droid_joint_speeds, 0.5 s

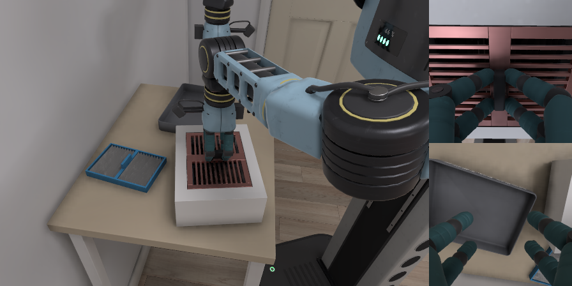R joints 4 107 -18 134 92 -69 -38, 331 -343 171, 0 0 -100, 20 98 0, 55, tips 19 -36 131, 19 36 131, -19 36 131, -19 -36 131. L joints 76 -6 -95 77 -103 83 -17, 389 -120 100, 0 0 -100, -20 -98 0, 8, tips 19 11 131, 19 -13 130, -19 -13 130, -19 11 131. Torso joints 743. Base. Camera 551 350 543, -24 -73 -64, -96 28 4

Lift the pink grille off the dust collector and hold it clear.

[0.00, 0.00, 0.00, 0.00, 0.00, 0.00, 0.00, 0.50, 0.000, 0.000, 0.000, 0.000, 0.000, 0.000, 0.000, 0.000, 0.000, 0.000, 0.000, 0.000, 0.05, 0.01, 0.04, 0.05, 0.04, 0.05, 0.02, 1.00, 0.000, -0.040, -0.035, 0.000, 0.054, -0.056, 0.000, 0.054, -0.056, 0.000, -0.053, -0.062, 0.000, 0.000, 0.000, 0.000]
